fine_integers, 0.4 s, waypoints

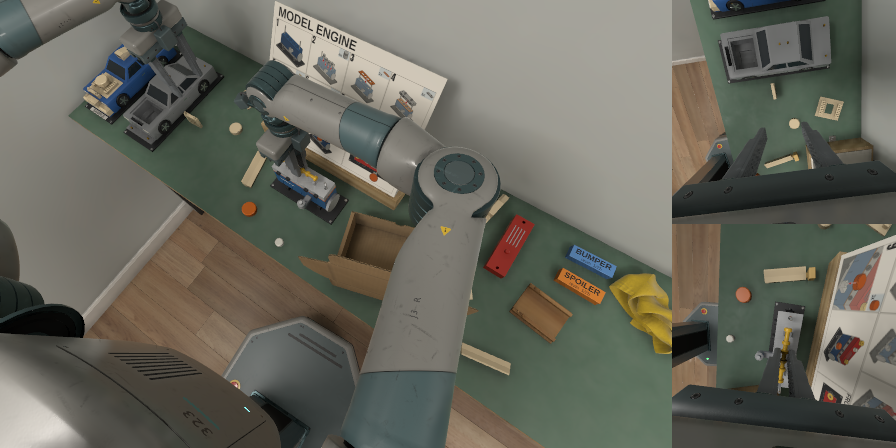R 555 164 984, 0 0 -100, 100 -8 0, 13. L 607 518 1041, 0 0 -100, 100 -8 0, 64. Base. Camera 270 -159 1698, 27 23 -94, 50 -86 -7
55496,16370,98433,-23025,-21324,26,1337,60696,51810,104123,23012,21332,-24,6411,0,0,0

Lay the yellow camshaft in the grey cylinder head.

55543,16165,98403,-23031,-21322,27,864,60704,51558,104198,23026,21359,47,6411,-3,68,2
